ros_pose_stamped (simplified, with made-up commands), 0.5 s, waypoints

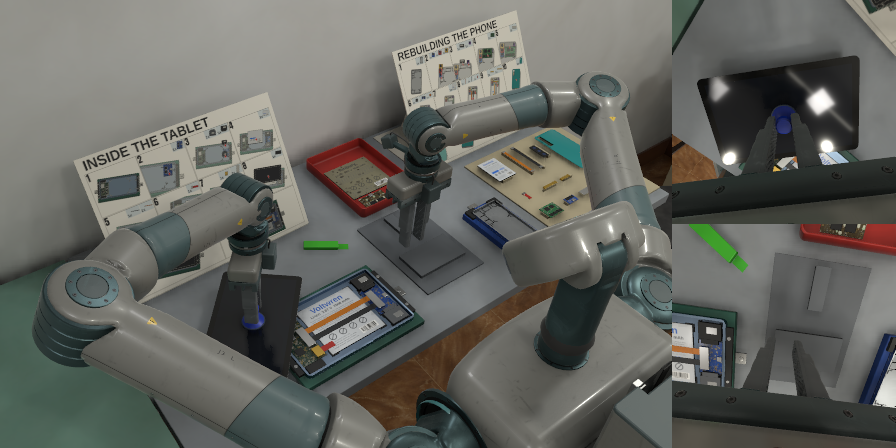R 523 -188 70, 0 0 -100, 0 -100 0, 27. L 531 185 75, 0 0 -100, 76 -64 0, 22. Camera -208 574 1022, 59 -46 -66, -59 -81 3
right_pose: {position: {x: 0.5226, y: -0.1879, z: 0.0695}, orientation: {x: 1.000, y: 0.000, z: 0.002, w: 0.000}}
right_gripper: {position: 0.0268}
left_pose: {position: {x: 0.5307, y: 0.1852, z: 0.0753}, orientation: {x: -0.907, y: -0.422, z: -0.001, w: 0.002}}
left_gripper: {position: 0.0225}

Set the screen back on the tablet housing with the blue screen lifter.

right_pose: {position: {x: 0.5224, y: -0.1881, z: 0.0694}, orientation: {x: 1.000, y: 0.000, z: 0.002, w: 0.000}}
left_pose: {position: {x: 0.4819, y: 0.0834, z: 0.0765}, orientation: {x: -0.990, y: -0.138, z: 0.001, w: 0.000}}
left_gripper: {position: 0.0000}
